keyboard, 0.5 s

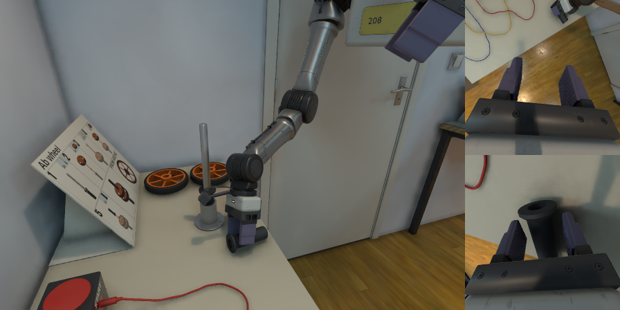R 14 442 494, -7 91 -41, -45 34 83, 54. L 221 4 339, -46 87 15, 38 4 93, 54. Base. Camera 475, -1 40 91, 100 1 0

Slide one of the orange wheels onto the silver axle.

R> d24 r56 w29 i3 e6 j1 L> a1 f2 w1
